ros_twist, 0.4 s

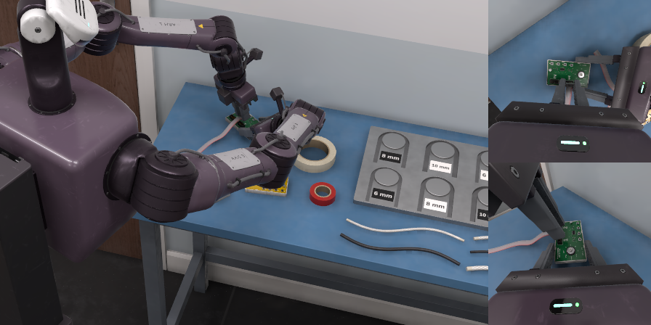R 684 -2 17, 22 81 -55, 96 -27 0, 59. L 674 25 55, 25 -7 -97, -27 -96 0, 16. Base. Camera -649 -872 1398, 60 40 -69, 58 -82 2

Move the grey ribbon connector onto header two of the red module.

right_twist: {linear: {x: -0.002, y: -0.001, z: -0.001}, angular: {x: 0.01, y: 0.00, z: 0.00}}
right_gripper: {position: 0.080}
left_twist: {linear: {x: -0.004, y: 0.001, z: 0.000}, angular: {x: 0.00, y: 0.00, z: 0.00}}
left_gripper: {position: 0.000}
cmd_vel: {linear: {x: 0.000, y: 0.000}, angular: {z: 0.000}}
